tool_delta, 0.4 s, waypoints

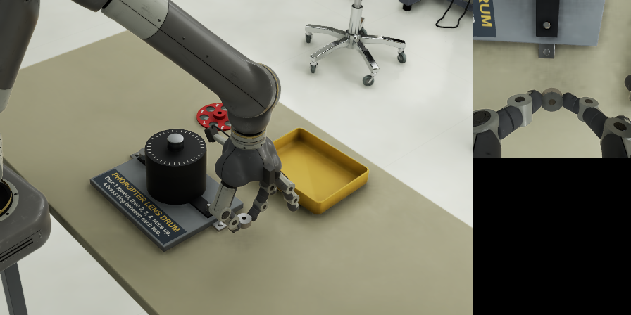R 42 982 1065, 0 100 0, 76 0 65, 22, tips 0 -24 176, 30 96 176, 0 21 178, -30 96 176. Camera 1043, 2 62 78, 100 -3 0

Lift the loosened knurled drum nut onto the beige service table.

R501500533500500500485t500511496i500498501m500483494r500498501
